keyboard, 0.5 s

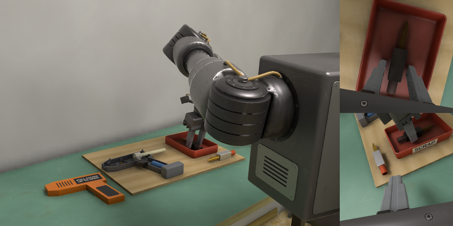R 276 460 1326, -70 65 -31, -40 0 92, 0. L 102 513 1311, -17 96 23, 81 1 58, 36. Base. Camera 548, 1 30 95, 100 -3 0

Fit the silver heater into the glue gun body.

L> r11 x1
